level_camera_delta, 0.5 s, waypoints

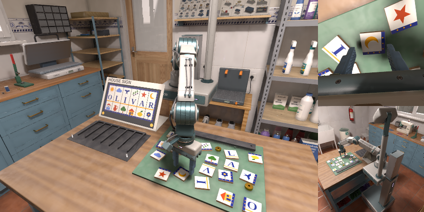R 75 481 481, 0 100 0, -75 0 66, 58. Base. Camera 531, -1 43 90, 100 3 0

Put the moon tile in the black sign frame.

R494529501499500500500 B500500500
